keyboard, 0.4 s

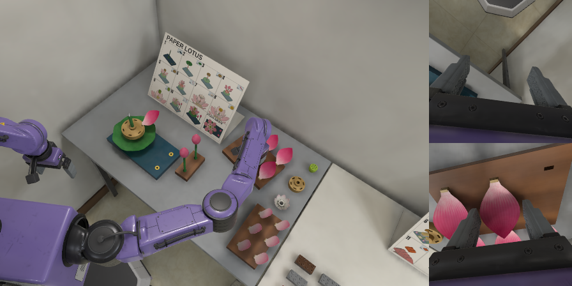R 229 1024 584, 12 99 9, -65 1 76, 69. L -450 906 429, 0 100 0, -99 0 11, 94. Base. Camera 1085, 6 85 52, 100 -7 0

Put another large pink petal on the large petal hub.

R> x19
